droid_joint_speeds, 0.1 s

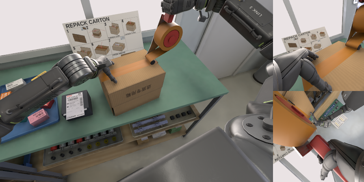R joints 57 77 -42 88 -27 57 22, 561 -349 1228, 92 38 -8, -38 92 -9, 2, tips -19 10 98, 14 25 73, 4 25 68, -8 20 65, -15 23 67. L joints 68 18 -75 103 39 -62 83, 512 -120 1027, -2 -51 -86, -97 21 -10, 81, tips 13 11 102, 18 -87 105, 4 -89 105, -11 -91 102, -23 -88 86. Torso joints 758. Base. Head -26 53. Camera 115 -34 1420, 54 -26 -80, -44 -90 0

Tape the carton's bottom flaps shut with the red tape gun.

[0.12, -0.06, -0.08, 0.26, -0.30, -0.21, 0.27, 1.00, 0.000, 0.000, 0.000, 0.000, 0.000, 0.000, 0.000, 0.000, 0.000, 0.000, 0.000, 0.000, 0.000, 0.000, 0.000, 0.00, 0.00, 0.00, -0.01, 0.00, 0.00, 0.00, 0.11, 0.000, 0.000, 0.000, 0.000, 0.000, 0.000, 0.000, 0.000, 0.000, 0.006, 0.011, 0.004, 0.000, 0.000, 0.000, 0.000, 0.000, 0.000, 0.00, 0.00, 0.00]
